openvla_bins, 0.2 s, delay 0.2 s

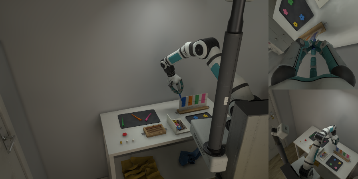R 331 18 1550, 43 82 39, -21 -33 92, 9, tips 0 -13 146, 8 0 146, 6 11 145, -7 11 145, -10 -2 146. Base. Camera 1733, -4 -89 -46

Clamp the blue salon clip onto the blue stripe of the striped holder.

136 126 129 123 120 143 8 128 128 128 128 128 128 128 128 128 128 128 128 128 128 128 128 128 128
